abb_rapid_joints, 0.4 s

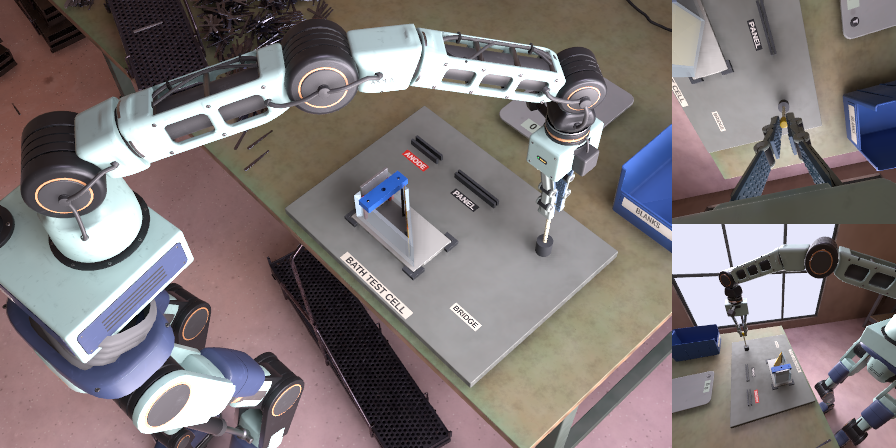R joints 38 71 -8 40 8 69 -124, 550 -452 155, 0 0 -100, 99 -16 0, 11. Torso joints 375. Camera -216 -786 1290, 38 43 -82, 64 -76 -9
MoveAbsJ [38.2,71.4,-8.0,40.5,8.1,68.6,-124.5], vmax, fine, tool0;
g_MoveTo 11.4;
Set_torso [375.4];

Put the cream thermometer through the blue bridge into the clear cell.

MoveAbsJ [37.3,61.8,-7.9,46.4,7.1,72.3,-124.0], vmax, fine, tool0;
g_MoveTo 0.0;
